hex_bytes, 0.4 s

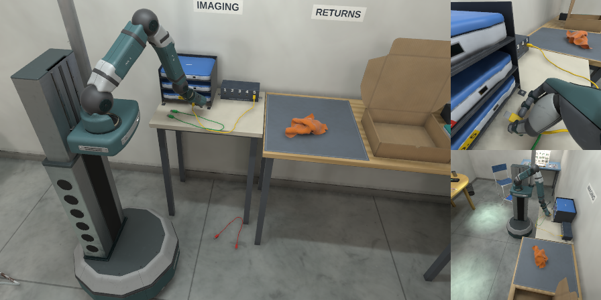R -134 900 1463, -24 78 58, 96 28 2, 9, tips 20 16 126, 20 39 113, 6 40 64. Base. Camera 1740, 1 64 77, 100 -2 0

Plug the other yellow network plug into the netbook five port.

87381984B8107FC7F4FFF800800800800800800800800800800800800
